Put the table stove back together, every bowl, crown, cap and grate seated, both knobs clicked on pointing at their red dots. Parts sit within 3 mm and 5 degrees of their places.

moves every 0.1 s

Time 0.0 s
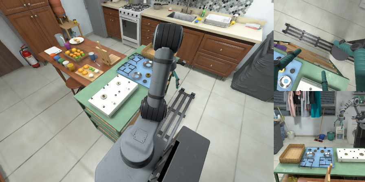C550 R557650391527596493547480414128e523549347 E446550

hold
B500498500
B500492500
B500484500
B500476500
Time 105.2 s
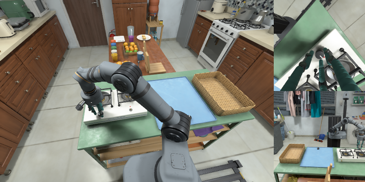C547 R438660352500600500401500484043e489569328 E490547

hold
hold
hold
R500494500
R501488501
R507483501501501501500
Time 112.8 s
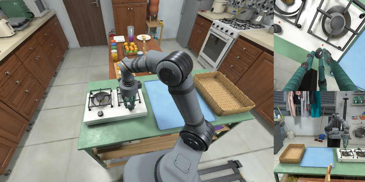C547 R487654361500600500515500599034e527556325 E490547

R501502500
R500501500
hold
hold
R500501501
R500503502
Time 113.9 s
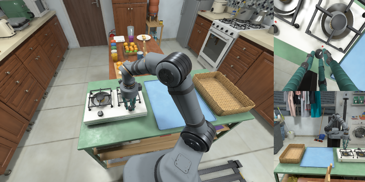C547 R487658361500600501515500599034e526558326 E490547

R500506500
R500504500
R500503500
R500502500
hold
hold
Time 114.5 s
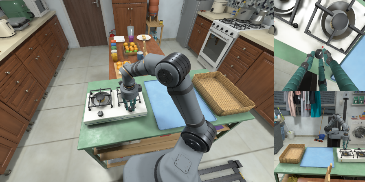C547 R487660361500600501515500599034e526558326 E490547

R500503500
R500505500
R500507500
R500510500
R500512500
R500513501
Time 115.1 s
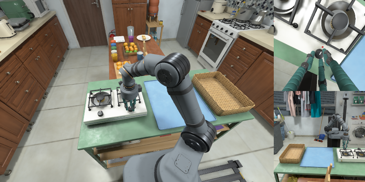C547 R487661362499600501515499599033e525559327 E490547

R500514501
R500515500
R500516500
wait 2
R500511500
R500507500
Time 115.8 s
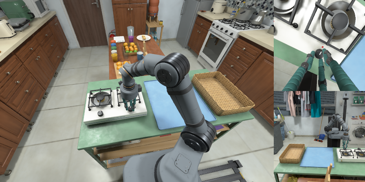C547 R487661362499600501515499599033e525559327 E490547

R500504500
R500501500
R500500500
hold
hold
R500499500499500500510
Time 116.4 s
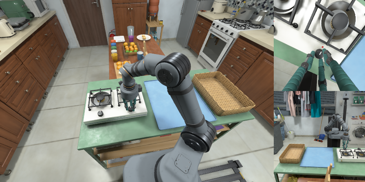C547 R487660361500600501515499599034e526558326 E490547

hold
hold
hold
hold
R500501500
hold
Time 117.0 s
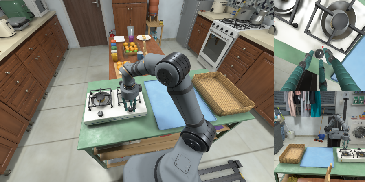C547 R487660361500600500515500599044e526558326 E490547

hold
hold
R500495500
R500488500
R500479500
R501472500502500500500
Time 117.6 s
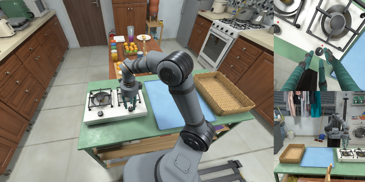C547 R487654361499600500515500599044e527556325 E490547

R503462503509500503500
R506455505516500507531
R509456505517500507500
R509466505514500505500
R504478506513500504500
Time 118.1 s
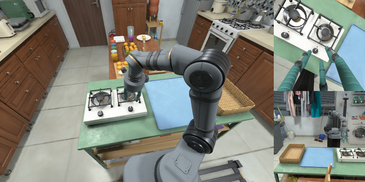C547 R491633364489596526516476596064e542547310 E490547

R502487504512500504500
R502492501507500503500
R501496501
R500500502500500500500
R499501501
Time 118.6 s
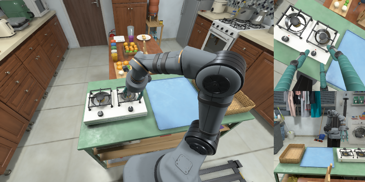C547 R491630365486593535517468593075e547546305 E490547

R500500499
hold
hold
hold
hold
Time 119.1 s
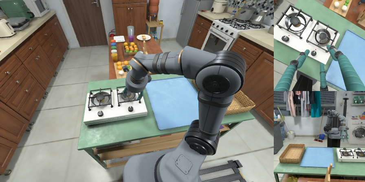C547 R491630365486593535517468593075e547546305 E490547

hold
hold
hold
hold
hold
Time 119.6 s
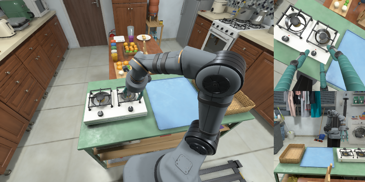C547 R491630365486593535517468593075e547546305 E490547

done
